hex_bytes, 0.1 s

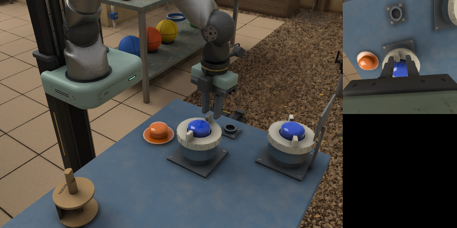R 102 477 711, 0 100 0, 71 0 -70, 28. Camera 606, 0 56 83, 100 1 0

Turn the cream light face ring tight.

7FF7F38627FE7FF7D6BE9
